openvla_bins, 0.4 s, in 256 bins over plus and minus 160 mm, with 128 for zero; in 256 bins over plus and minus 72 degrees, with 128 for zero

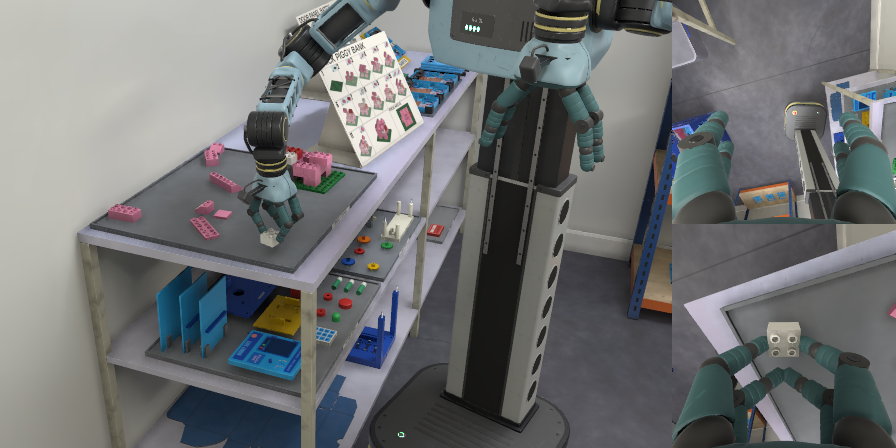R -117 10 1457, 4 85 53, -80 -29 52, 25, tips 19 -21 130, 19 21 131, -19 5 125, -19 -6 125. L 259 -101 912, -2 89 46, -81 -28 51, 112, tips 19 66 131, 19 -66 131, -19 -66 131, -19 66 131. Base. Camera 728, 2 -89 -45

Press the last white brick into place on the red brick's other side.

133 64 171 128 124 126 23 128 128 128 128 128 128 128 128 128 128 128 128 128 128 128 128 128 128 255 128 128 128 128 128 128 128 128 128 128 128 128 128 128 128
